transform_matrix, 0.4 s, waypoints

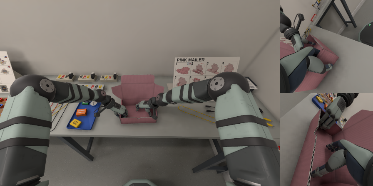R 540 -24 822, 1 0 -100, 47 88 1, 81, tips 13 -11 103, 17 87 105, 3 89 106, -10 90 102. L 505 115 824, 0 0 -100, 11 99 0, 8, tips 13 -31 104, 17 -53 105, 3 -51 104, -10 -49 100. Base. Head 0 47. Camera 136 0 1446, 68 0 -74, 0 -100 0
right matrix: -0.880 0.474 0.006 0.540 0.474 0.880 0.003 -0.024 -0.004 0.005 -1.000 0.822; gripper: 0.081; thumb: 0.013 -0.011 0.103; index: 0.017 0.087 0.105; middle: 0.003 0.089 0.106; ring: -0.010 0.090 0.102
left matrix: -0.994 0.107 -0.004 0.505 0.107 0.994 -0.002 0.115 0.004 -0.003 -1.000 0.824; gripper: 0.008; thumb: 0.013 -0.031 0.104; index: 0.017 -0.053 0.105; middle: 0.003 -0.051 0.104; ring: -0.010 -0.049 0.100
base: 0.000 0.000 0.000
head: -0.001 0.821

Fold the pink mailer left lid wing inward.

right matrix: -0.884 0.468 0.005 0.539 0.468 0.884 0.002 -0.024 -0.004 0.004 -1.000 0.801; thumb: 0.013 -0.010 0.104; index: 0.018 0.088 0.104; middle: 0.003 0.090 0.105
left matrix: -0.996 0.094 -0.001 0.506 0.094 0.995 -0.020 0.116 -0.001 -0.020 -1.000 0.878; gripper: 0.032; thumb: 0.013 -0.016 0.104; index: 0.017 -0.064 0.105; middle: 0.003 -0.062 0.104; ring: -0.010 -0.061 0.102
